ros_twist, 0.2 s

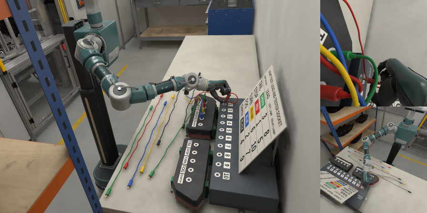R 758 -147 115, 72 -28 -64, 46 88 13, 1, tips 18 35 106, 20 57 108, 7 45 62, -10 43 55, -22 42 50. Base. Camera 776 -1198 788, -28 79 -55, 96 27 -10

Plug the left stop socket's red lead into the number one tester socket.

twist: {linear: {x: -0.006, y: 0.005, z: -0.023}, angular: {x: 0.00, y: 0.00, z: 0.00}}
gripper: {position: 0.000}
thumb: {thumb_x: 0.000, thumb_y: 0.000, thumb_z: 0.000}
index: {index_x: 0.000, index_y: 0.000, index_z: 0.000}
middle: {middle_x: 0.000, middle_y: 0.000, middle_z: 0.000}
ring: {ring_x: 0.000, ring_y: 0.000, ring_z: 0.000}
little: {little_x: 0.000, little_y: 0.000, little_z: 0.000}
cmd_vel: {linear: {x: 0.000, y: 0.000}, angular: {z: 0.00}}
